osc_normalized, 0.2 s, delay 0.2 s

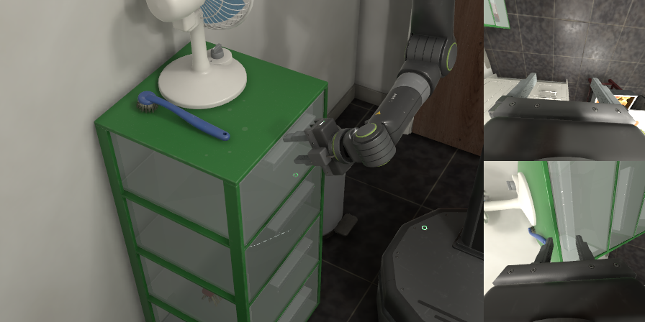R 399 -354 883, -8 -86 -50, 3 50 -87, 45. L 641 235 987, 0 0 -100, 0 100 0, 110. Camera 1346 203 1884, -59 -43 -68, -55 83 -5

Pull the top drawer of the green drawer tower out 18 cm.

[0.013, 0.015, -0.059, -0.218, 0.008, 0.027, 0.19, 0.000, 0.000, 0.000, 0.000, 0.000, 0.000, -1.00]
